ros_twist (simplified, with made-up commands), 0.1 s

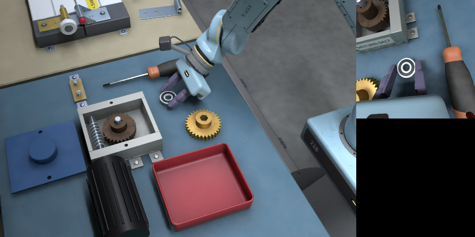R 501 -238 18, 75 0 -66, 0 -100 0, 39. Camera 695 354 698, -22 -58 -78, -94 35 0

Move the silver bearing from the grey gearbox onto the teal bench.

twist: {linear: {x: 0.000, y: 0.000, z: 0.000}, angular: {x: 0.00, y: 0.00, z: 0.00}}
gripper: {position: 0.048}
